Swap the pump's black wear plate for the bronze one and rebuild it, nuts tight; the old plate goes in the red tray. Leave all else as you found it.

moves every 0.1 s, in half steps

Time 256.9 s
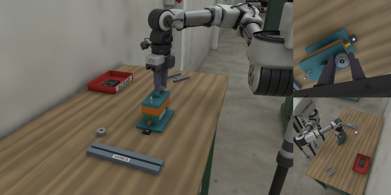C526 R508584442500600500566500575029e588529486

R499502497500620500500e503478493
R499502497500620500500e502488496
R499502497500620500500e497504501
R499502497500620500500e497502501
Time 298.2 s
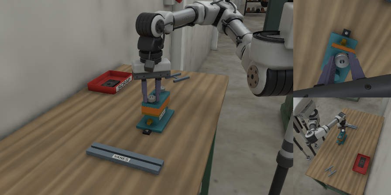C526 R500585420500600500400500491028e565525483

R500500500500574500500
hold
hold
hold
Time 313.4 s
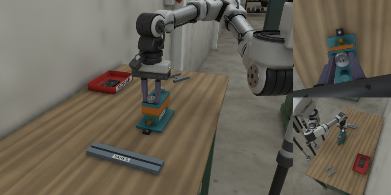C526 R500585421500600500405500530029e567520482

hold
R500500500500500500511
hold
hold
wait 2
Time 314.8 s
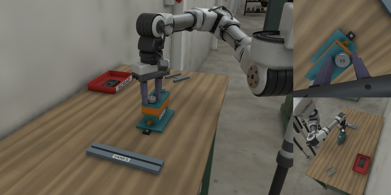C526 R500585421500600500425500434040e564532486

R502500501500380500500
R502500501500382500500
R500500500500382500500e494520504
R498500499500380500500e493512501
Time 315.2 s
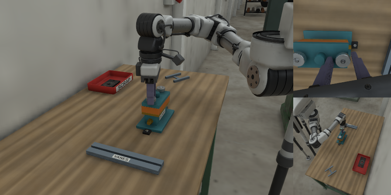C526 R500585421500600500499500400040e561540487

R500500500502380501500e501490498
R500500500500380500500e500498500
R500500500500380500500e501492498
R500500500500380500500e500502500
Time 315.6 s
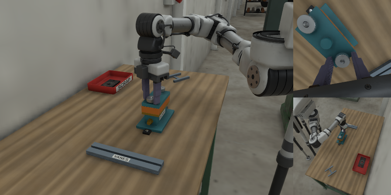C526 R500585421500600500574500432040e561539487

R500500500500380500500e499506502
R500500500500380500500e500500500
R500500500500380500500
R500500500500382500500e502498501
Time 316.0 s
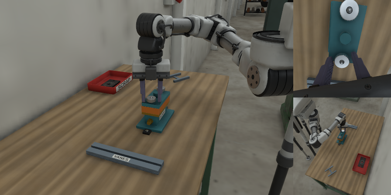C526 R500585421500600500600500509040e561540487

R500500500498382499500e500502500
R500500500500380500500e503492499
R500500500500380500500e500500500
R500500500500380500500e496502498
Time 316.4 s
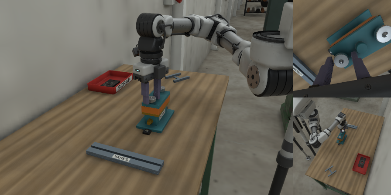C526 R500585421500600500560500580040e561540487

R500500500500380500500e502498501
R500500500500380500500e500500500
R500500500500380500500e503492499
R500500500500388500500
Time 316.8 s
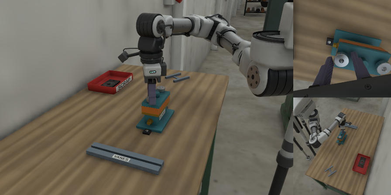C526 R500585421500600500481500598040e561540487

R500500500500428500500e497508501
R500500500500470500500
hold
R500500500500500500460
hold
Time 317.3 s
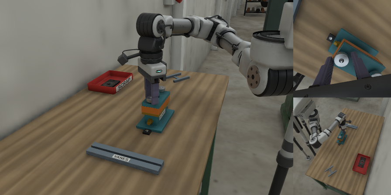C526 R500585421500600500460500592040e561541487

hold
hold
hold
hold
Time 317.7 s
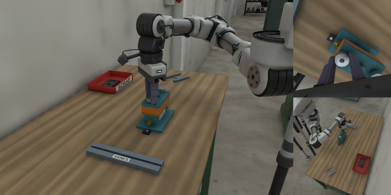C526 R500585421500600500460500592028e561541487

R499500502500508500500
R499500502500546500500
R499500502500590500500
R499500502500616500500
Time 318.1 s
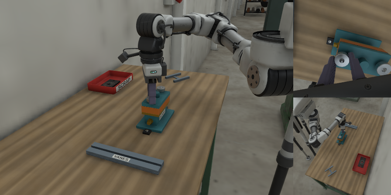C526 R500585420500600500499500600028e562538486

R499500502500622500500
R499500502500622500500e518444488
R498500504500622500500
R498500504500622500500e511466490
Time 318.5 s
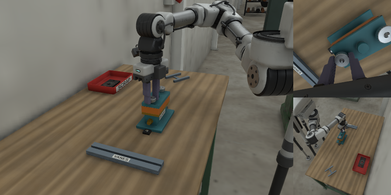C526 R500585420500600500573500568028e565527484

R498500504500622500500e507484494
R500500504500622500500e504498500
R500500504501622498500e503494499
R500500504501622498500e500498500
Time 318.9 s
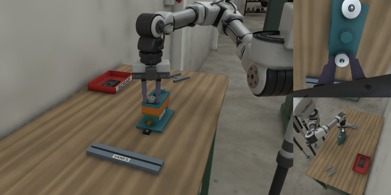C526 R500585420500600499600500491028e565526484

R500500504503622499500e502496501
R502500505503622499500e498508504
R502500505501622498500e503498499
R503500503501622498500e501504503
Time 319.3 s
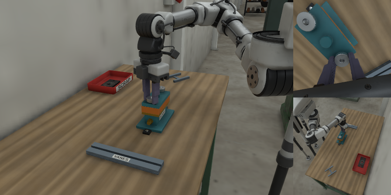C526 R500585420500600499560500420028e565526484

R503500503501622498500e503492497
R503500503501622498500e499504502
R503500503501622498500e502490496
R503500503501622498500e499502502
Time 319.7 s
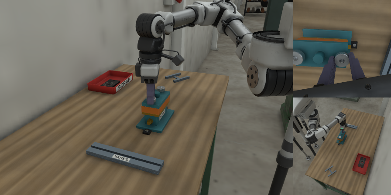C526 R500585421500600500481500402028e565526484

R504500502501622498500e502490496
R504500502501622498500e499504502
R504500502500620500500e502502501
R504500502500620500500e499508502
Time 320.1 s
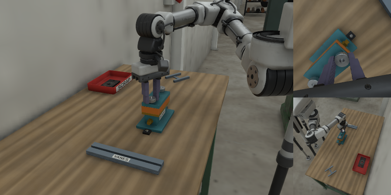C526 R500585421500600500414500448028e565526484

R502500501500622500500e503490497
R502500501498622499500e503498499
R502500501498614499500e503492497
R502500501500574500500
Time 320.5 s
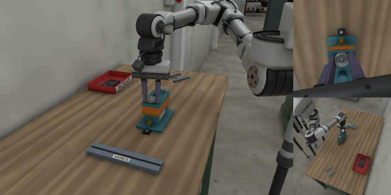C526 R500585421500600500403500526028e566525483

hold
hold
R500500500500500500500
hold
R500500500500500500511
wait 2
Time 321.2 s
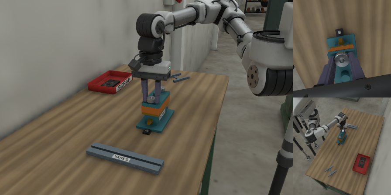C526 R500585421500600500405500531033e566523483

hold
hold
hold
R500500500500476500500
R500500500500432500500
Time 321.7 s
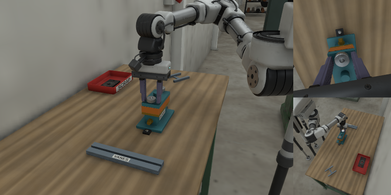C526 R500585421500600500404500526039e566524483

R500500500500396500500e485550513
R500500500500384500500
R500500500500382500500
R500500500500382500500
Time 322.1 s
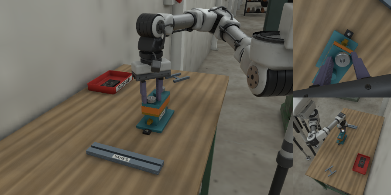C526 R500585421500600500412500453039e563534486

R500500500500382500500
R500500500500382500500e486532502
R500500500500382500500e495512502
R500500500500382500500
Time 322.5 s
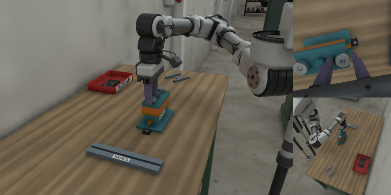C526 R500585421500600500475500403039e561540487

R500500500500382500500e501492498
R500502500500382500500
R500500500500384500500e504490500
R500500500500382500500e501504503
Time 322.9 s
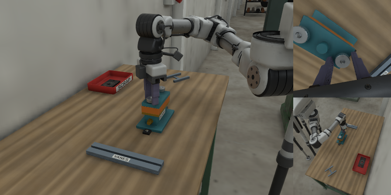C526 R500585421500600500554500416039e561540487

R499500502500382500500e502498501
R500500500500382500500e502498501
R500500500500382500500e498502499
R500500500500382500500e505496502
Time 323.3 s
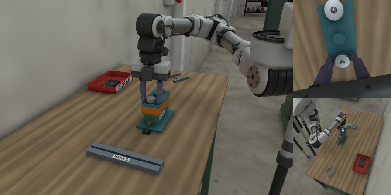C526 R500585421500600501598500482039e561540487

R500500500498382499500
R500500500500382500500e503492499
R501500498500382500500e500498500
R500500500500382500500e502498501
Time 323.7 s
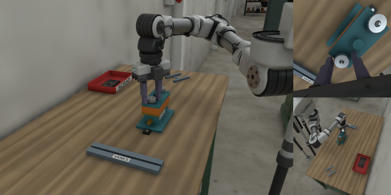C526 R500585421500600500586500552039e561540487

R500500500498382499500e500502500
R499500502500382500500e498504499
R500500500500408500500e500500500
R501500498500450500500
